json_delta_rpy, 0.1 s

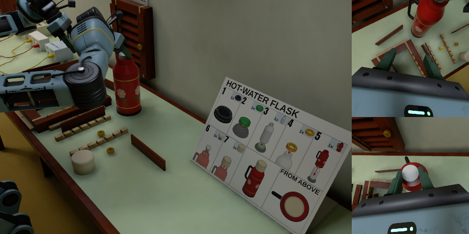R 619 -92 255, 61 26 -75, 38 -93 -2, 39. L 493 57 264, 42 -28 -86, -55 -83 0, 70. Base. Camera 120 -1190 740, 47 70 -54, 83 -56 0

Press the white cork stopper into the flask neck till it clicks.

{"right": {"position": {"x": -0.1, "y": -0.3, "z": 1.6}, "grip": 0.24}}
